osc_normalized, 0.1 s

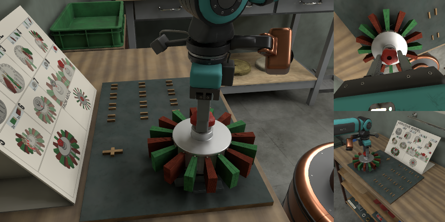R 696 221 131, 0 0 -100, -14 -99 0, 44. Camera 755 647 441, 2 -82 -57, -100 -1 -1

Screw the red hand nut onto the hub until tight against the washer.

[-0.005, -0.002, 0.000, -0.001, 0.001, -0.194, 0.38]
